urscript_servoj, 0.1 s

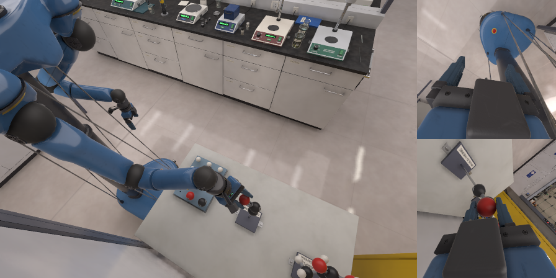R joints 15 24 96 1 -80 -140, 676 -368 252, 62 -15 -77, 67 61 42, 42. L joints -1 -60 135 0 -75 1, 81 216 63, 0 0 -100, 0 -100 0, 94. Torso joints 804. Base. Camera 575 -557 1002, -3 54 -84, 100 -5 -6
servoj([0.2561, 0.4140, 1.6723, 0.0145, -1.3991, -2.4431]) # right
rq_move(140) # right
servoj([-0.0121, -1.0504, 2.3560, 0.0006, -1.3031, 0.0141]) # left
rq_move(0) # left
set_torso([0.804])
set_base([0.000, 0.000, 0.0000])

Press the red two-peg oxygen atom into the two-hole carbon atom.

servoj([0.2565, 0.4138, 1.6697, 0.0136, -1.3925, -2.4452]) # right
rq_move(112) # right
servoj([-0.0095, -1.0505, 2.3558, 0.0009, -1.3024, 0.0114]) # left
set_base([0.000, 0.000, -0.0001])
